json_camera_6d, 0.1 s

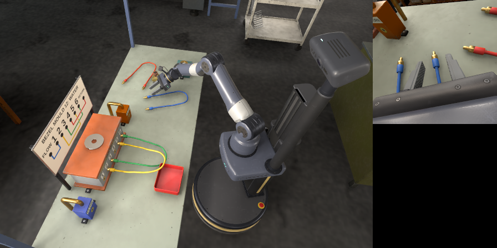R -220 -217 1511, -81 54 24, -33 -75 57, 45. Base. Camera 1975, 4 -61 -79
{"arm": {"position": [-0.220, -0.217, 1.511], "rotation": [-0.489, -0.377, -0.786, -0.334, -0.752, 0.568], "gripper": 0.045}, "base": [0.000, 0.000, 0.000]}

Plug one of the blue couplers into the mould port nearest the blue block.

{"arm": {"position": [-0.226, -0.210, 1.514], "rotation": [-0.490, -0.377, -0.786, -0.333, -0.752, 0.568], "gripper": 0.032}, "base": [0.000, 0.000, 0.000]}
